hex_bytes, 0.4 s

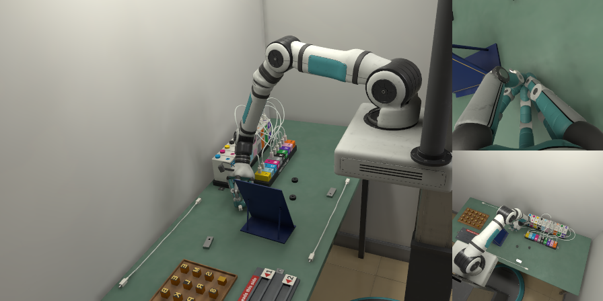R -51 945 1321, -17 77 -61, 20 63 75, 2, tips 0 -12 143, 6 -5 151, 3 0 148, -10 7 144, -17 -3 148. Base. Camera 1775, -5 48 88, 99 10 0

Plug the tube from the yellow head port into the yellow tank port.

78085C875801755741FFF8007D682086D7DC84A84184D83A7DC82E81C7B07E6829800800800
